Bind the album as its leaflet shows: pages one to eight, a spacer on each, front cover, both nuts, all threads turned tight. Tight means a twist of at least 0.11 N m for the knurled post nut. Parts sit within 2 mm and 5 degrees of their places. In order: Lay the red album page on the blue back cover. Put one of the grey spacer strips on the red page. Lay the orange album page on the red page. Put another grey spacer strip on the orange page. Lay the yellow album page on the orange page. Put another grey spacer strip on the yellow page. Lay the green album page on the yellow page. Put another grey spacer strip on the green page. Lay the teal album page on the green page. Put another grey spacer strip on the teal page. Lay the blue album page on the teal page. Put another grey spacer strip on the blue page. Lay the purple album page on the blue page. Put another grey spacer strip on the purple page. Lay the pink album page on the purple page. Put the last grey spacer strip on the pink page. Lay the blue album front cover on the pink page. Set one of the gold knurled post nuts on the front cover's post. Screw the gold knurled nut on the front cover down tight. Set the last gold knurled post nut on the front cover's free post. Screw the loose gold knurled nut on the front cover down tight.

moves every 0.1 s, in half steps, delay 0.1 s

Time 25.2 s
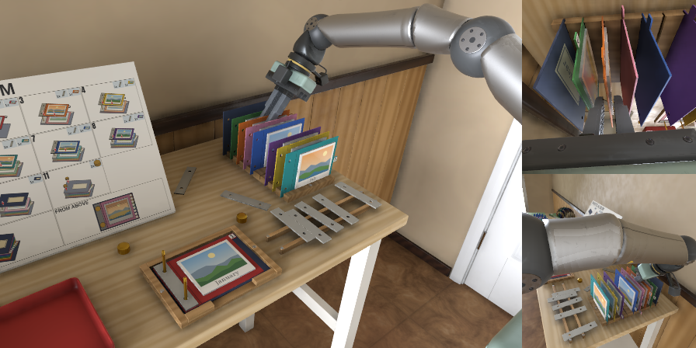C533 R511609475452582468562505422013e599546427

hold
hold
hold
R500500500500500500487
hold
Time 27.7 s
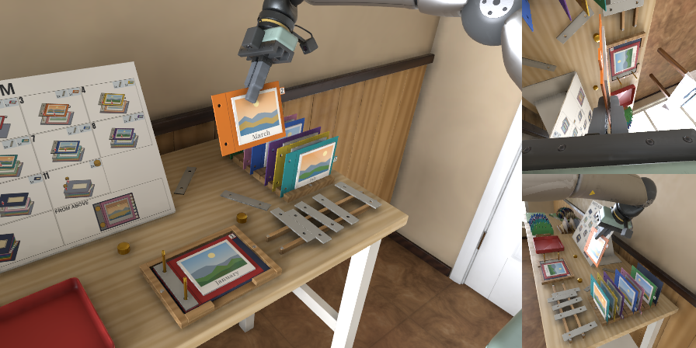C533 R500579424474576440557462427004e590528409

R478538402478500483500
R476542405480500483500
R477548407481500485500
R479556412481500485500
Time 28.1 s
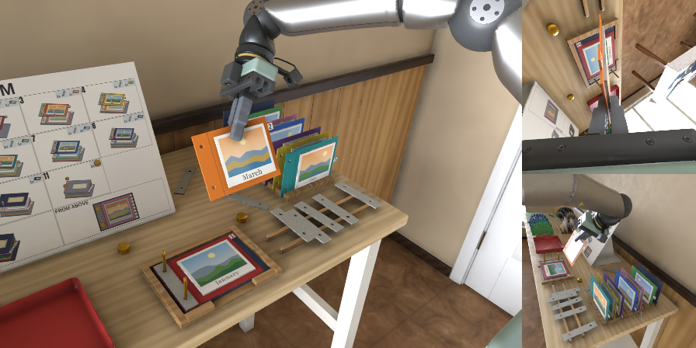C533 R495588402484568428551444435004e584531406

R482564424482500487500
R485572434485500490500
R487572450490500493500e471534494
R491562469494500495500
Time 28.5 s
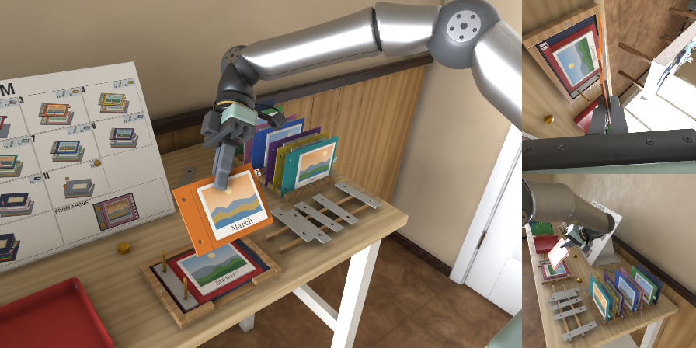C533 R491603386490559420545431443004e577539406

R496552485497500497500
R501538496
R500524500
hold
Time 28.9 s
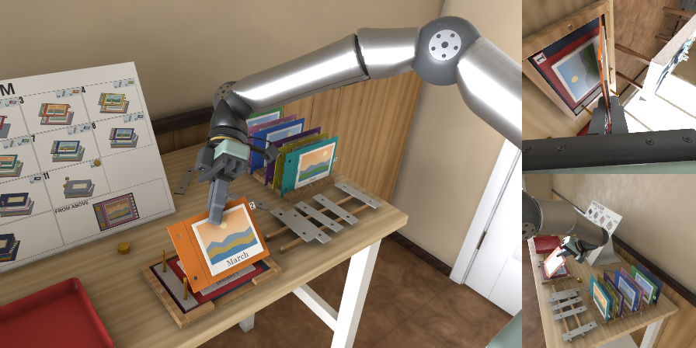C533 R490613383491558419544429445004e575544406

R500502500
hold
hold
R500500500500500500540
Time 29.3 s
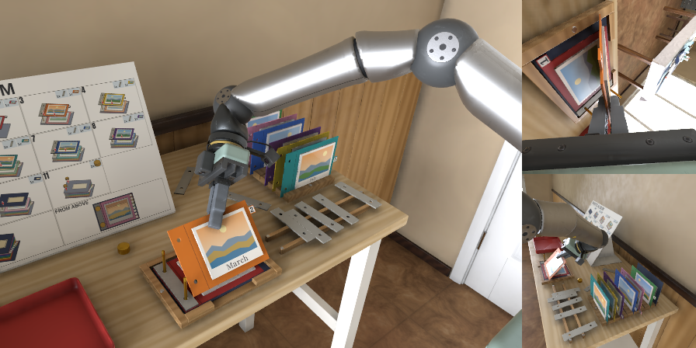C533 R490614383491558419544429445004e575544406

R500500500500500500540
R500500500500500500540
R500500500500500500540
R500500500500500500540
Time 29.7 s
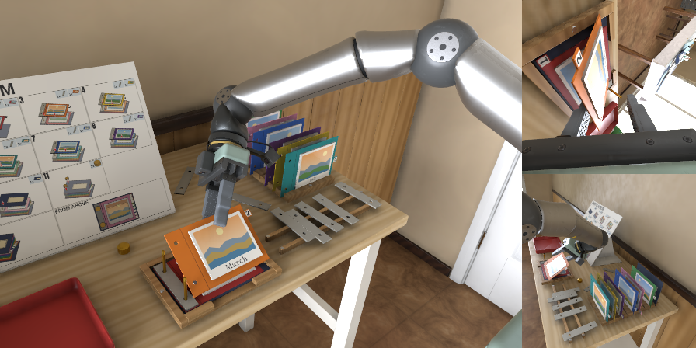C533 R490614383491558419544429444080e575544406

R500500500500500500530
hold
hold
R499504502
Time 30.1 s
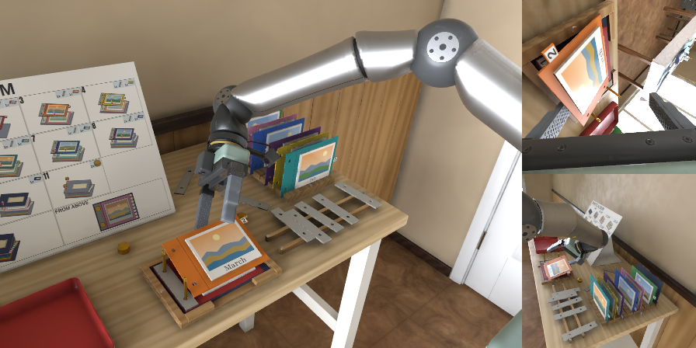C533 R490614383491558419544429444110e575544406

R496514507
R489516514502500499500
R482508518506500500500
R483504513517496501500
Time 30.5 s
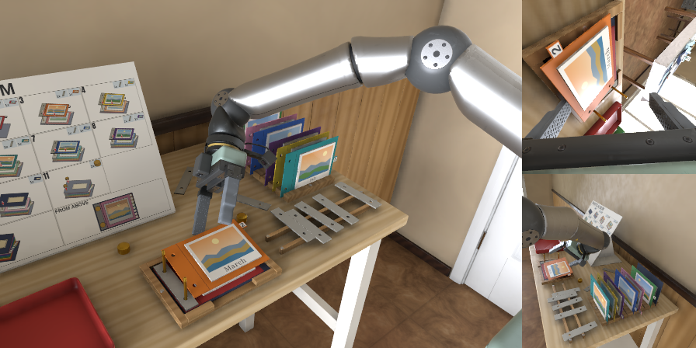C533 R487617386491561421544431442110e572547406

R488506501530492502500
R491506492540490501500
R495508489544490500500
R497510488546490501500
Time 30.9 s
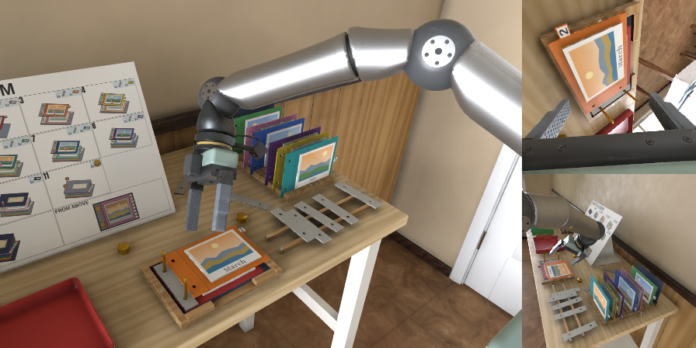C533 R485618385496579439548448430110e570540397

R498512486546488501500
R499514482546488501500
R501518481546488501500
R501518481544488502500
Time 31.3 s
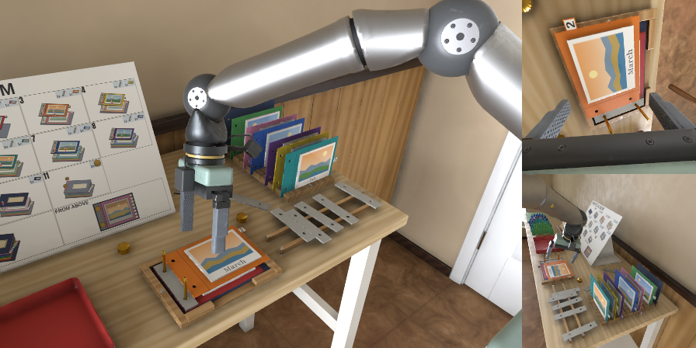C533 R485621381499595470556476421110e568531383

R501516481542490500500
R502512485537492500500
R501510489529494500500
R500506494517496501500
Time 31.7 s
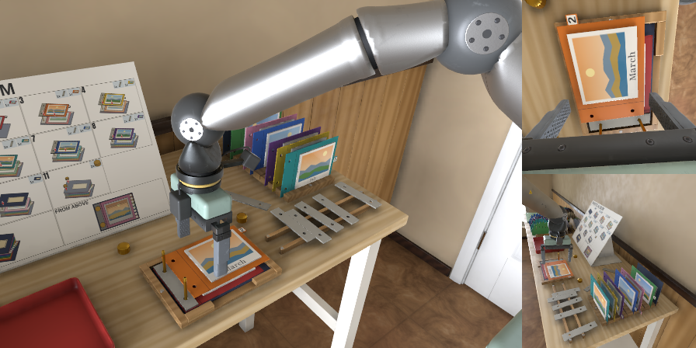C533 R485624378500600497561498421110e566526370

hold
R500500500
hold
hold
R499512498500500500487
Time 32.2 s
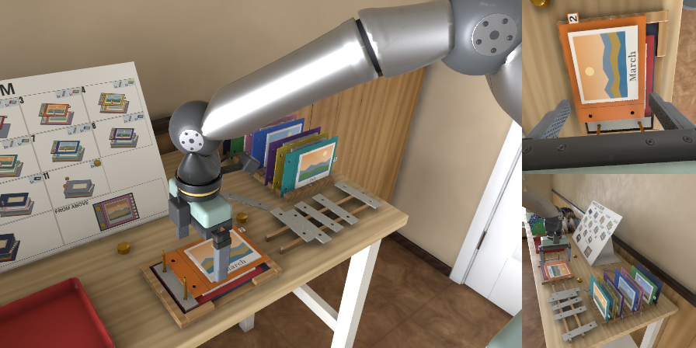C533 R486625377500600500562500421110e566526368

R499524498500498500500
R499524498
R500516500
R500508500
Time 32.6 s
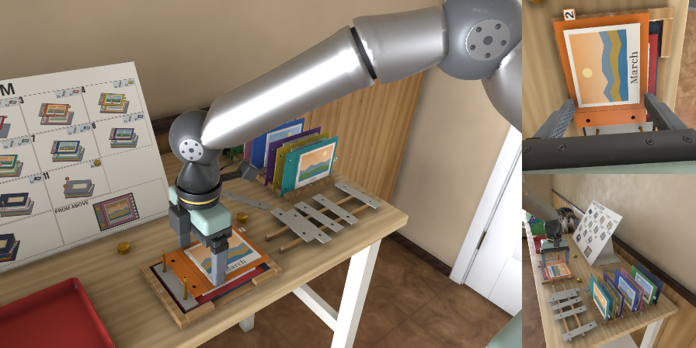C533 R485629377500600500562500422097e565528369

hold
hold
R500500500500500500460
R500500500500500500460
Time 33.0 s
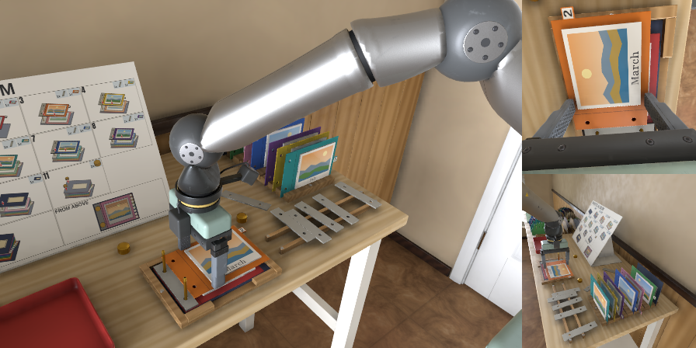C533 R485629377500600500562500422089e565528369

R500500500500500500460
R500500500500500500490
R498492501500500500490
R498476501500500500490
R500454500
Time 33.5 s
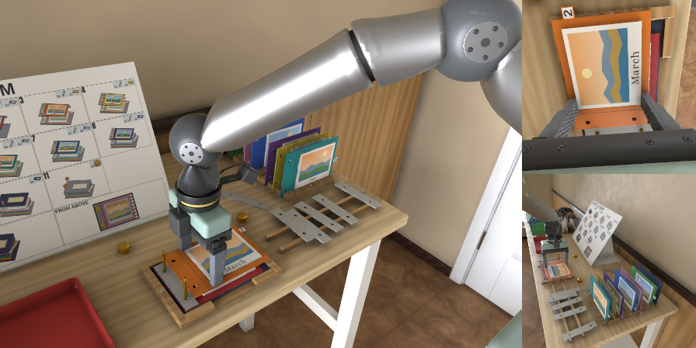C533 R485628377500600500562500422087e565527368

R500434500
R497434490506500498500
R490450474518502497500
R486478467522502496500
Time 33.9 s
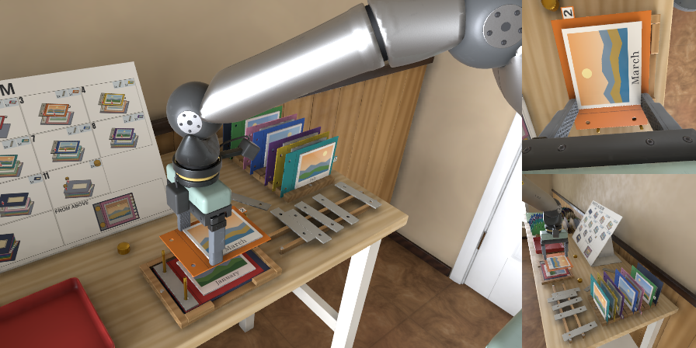C533 R485615376500600503562502422087e568523364

R490502474516502497500
R495514489510502497500
R499510496504500499500
hold
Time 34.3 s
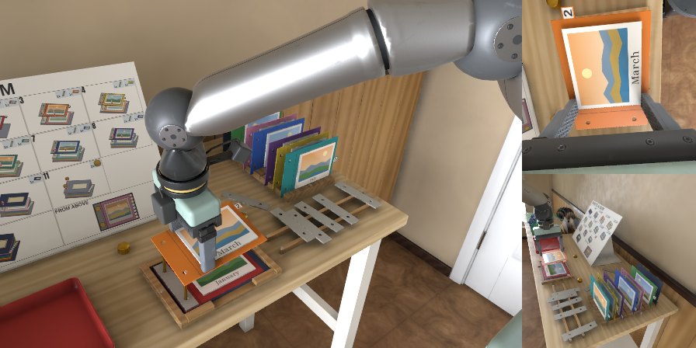C533 R483615371503599514561509421087e566525359

hold
hold
R500506500
R500510500
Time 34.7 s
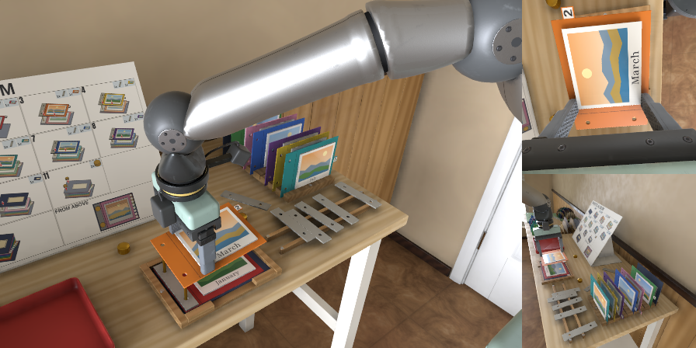C533 R483615371502599514561510421087e566525359

R499514498
R500514500
R498512501
R500512500
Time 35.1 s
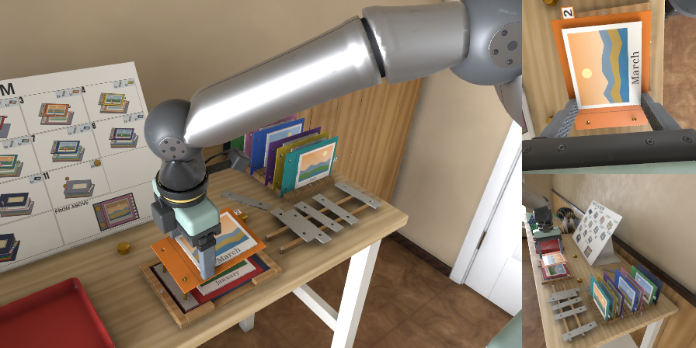C533 R483618371503599514561510421087e565526359

R500512500
R500510500
R500506500
hold
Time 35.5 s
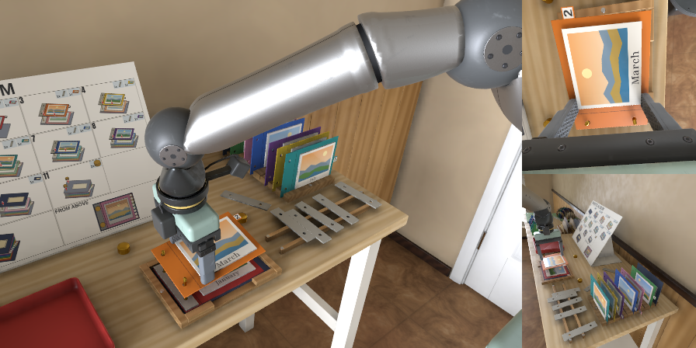C533 R483621371503599514561510421087e564527359

hold
R500516500490500503500
R501532502482500503500
R501538504482500501500
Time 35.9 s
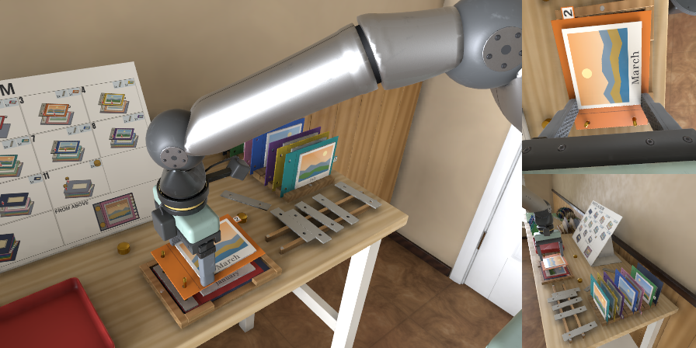C533 R483623371501600509561507421087e564527362

R500534500484500503500
R500522500490500503500
hold
hold
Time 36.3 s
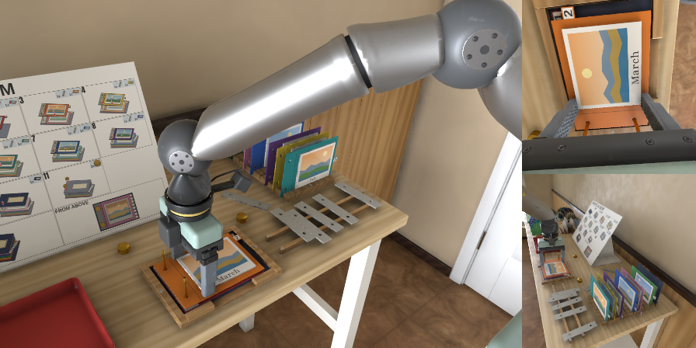C533 R483629371500600500561500421087e563529366

R500500500500500500510
R500500500500500500507
hold
hold
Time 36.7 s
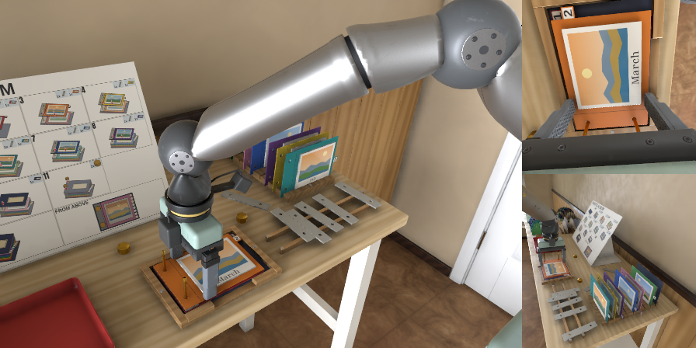C533 R483629371500600500561500421094e563529366

R500496500
R500480500
R501460504500502500500
R506442521500510500500
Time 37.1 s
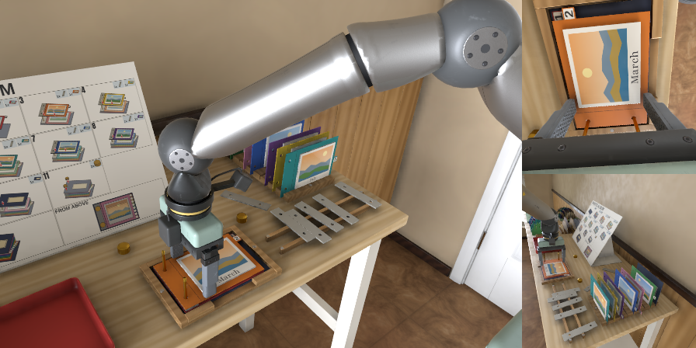C533 R483626371500600500561500421094e565527366

R510436543500522500500
R518458568500536500500
R521484588500544500500
R524498597499548498500
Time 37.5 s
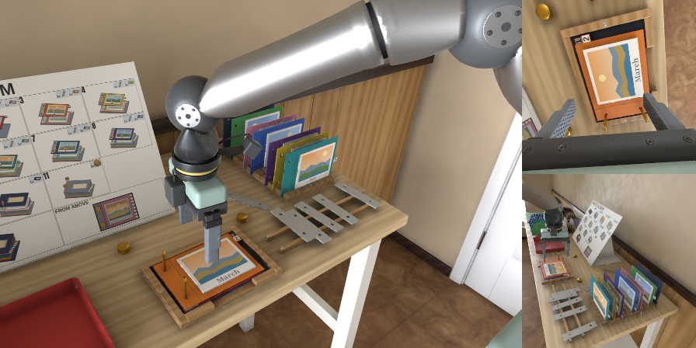C533 R486616383500600500543500410094e569523370

R526498597500550500500
R526498597500550500500
R526498597500550500500
R526498597500550500500
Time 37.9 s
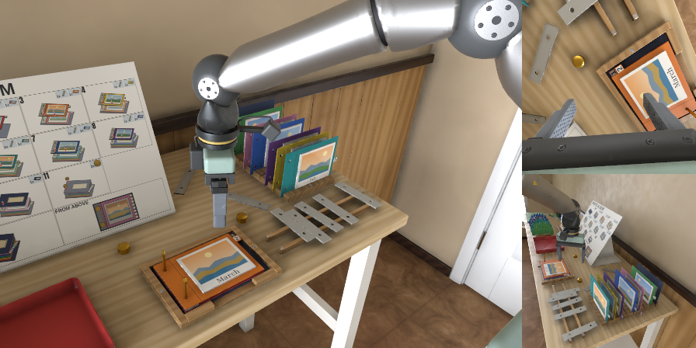C533 R492615405500600500506500400094e571523377

R526500595500548500500
R523506593500548500500
R523516587502544499500
R517524558500530500500
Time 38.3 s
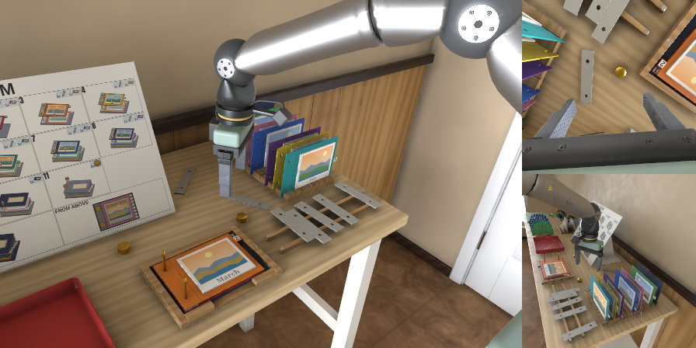C533 R497616426500600500469500405094e572527385

R508532527500514500500
R501522510
hold
hold
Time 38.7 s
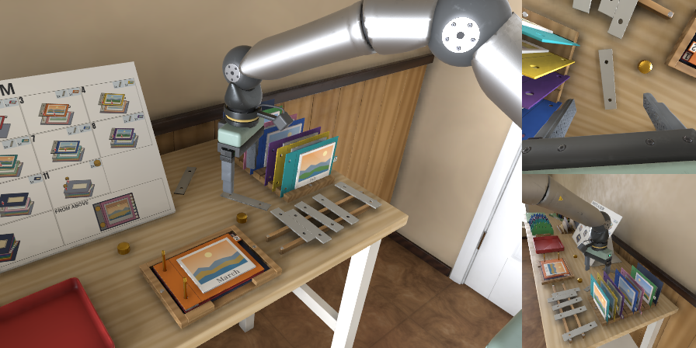C533 R499621431500600500459500409094e571530387

hold
R499514498500500500460e492506494
R499530498500500500460
R499542498500500500460
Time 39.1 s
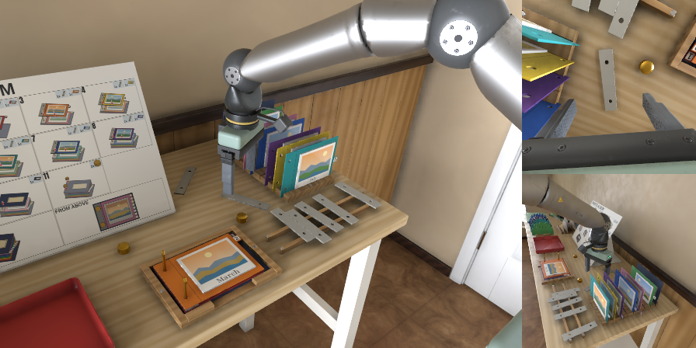C533 R499625431500600500459500409052e570531387

R500542500500500500469
R500534500
R500522500
R502516499
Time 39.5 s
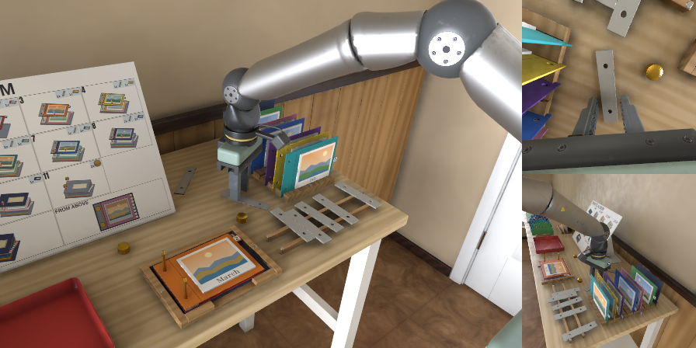C533 R499632431500600500459500409030e568534388

R500514500
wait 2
R500500500
hold
R500500500500500500496
hold
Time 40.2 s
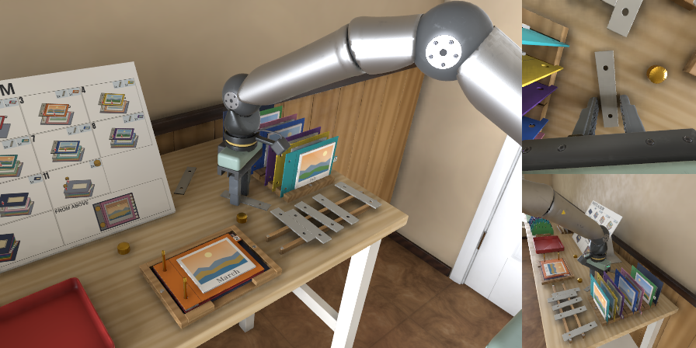C533 R499633431500600500459500409030e568535388

R500500500500500500496
R500500500500500500496
R500500500500500500496
R500500500500500500496
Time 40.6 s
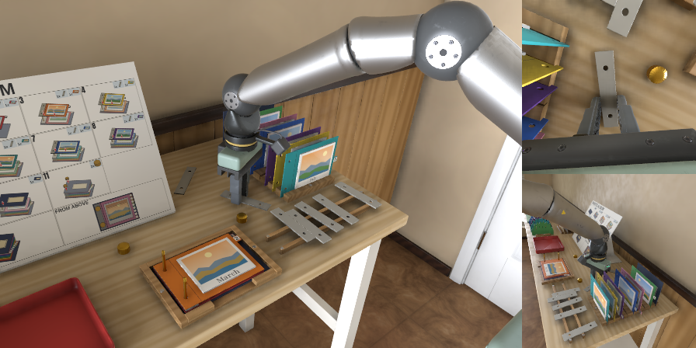C533 R499633431500600500459500409021e568535388

hold
R500500500500500500496
R500496500
R500478500500500500505
R499454496
R492436479500504500500
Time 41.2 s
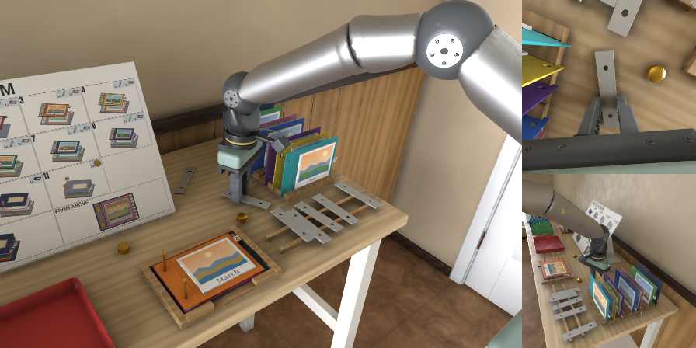C533 R499630431500600500459500409021e569532387

R484428459502510499500
R473450431504516499500
R466478412504520499500
R461492403504522501500
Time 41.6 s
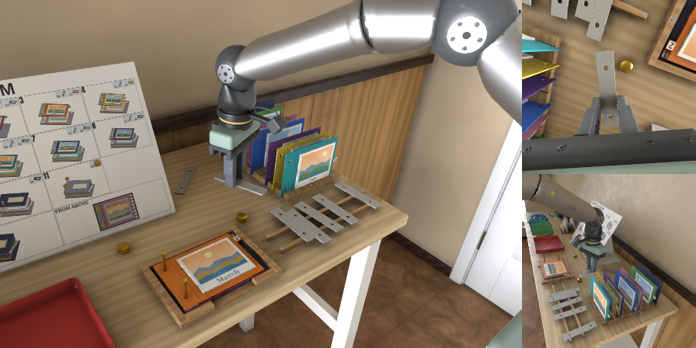C533 R495618420500600502451502413021e569527377

R461492403504522501500
R463492402502522501500
R461494403502522501500
R462494405504520501500
